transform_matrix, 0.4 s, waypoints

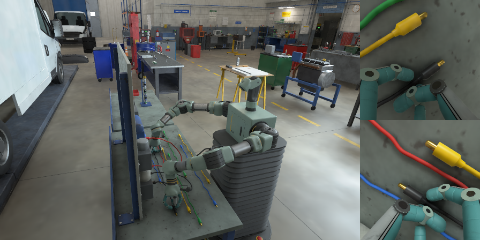R 573 -416 6, 7 -26 -96, 1 97 -26, 29, tips 0 28 103, 17 10 132, -17 10 132. L 571 204 6, 0 36 -93, -1 93 36, 29, tips 0 -29 103, 16 -10 132, -16 -9 133. Base. Camera 821 1081 973, -27 -87 -42, -96 29 1
right matrix: -0.998 0.015 0.069 0.573 -0.003 0.967 -0.256 -0.416 -0.070 -0.256 -0.964 0.006; gripper: 0.029; thumb: 0.000 0.028 0.103; index: 0.017 0.010 0.132; middle: -0.017 0.010 0.132
left matrix: -1.000 -0.008 -0.003 0.571 -0.008 0.934 0.356 0.204 0.000 0.356 -0.934 0.006; gripper: 0.029; thumb: 0.000 -0.029 0.103; index: 0.016 -0.010 0.132; middle: -0.016 -0.009 0.133
base: 0.000 0.000 0.000

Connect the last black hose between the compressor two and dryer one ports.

right matrix: -0.998 0.013 0.061 0.573 -0.004 0.966 -0.257 -0.416 -0.062 -0.257 -0.964 0.006; gripper: 0.004; index: -0.001 -0.001 0.127; middle: 0.001 -0.001 0.127
left matrix: -1.000 0.000 -0.008 0.572 -0.002 0.933 0.360 0.204 0.007 0.360 -0.933 0.006; thumb: 0.000 -0.028 0.103; index: 0.017 -0.010 0.133; middle: -0.016 -0.010 0.133
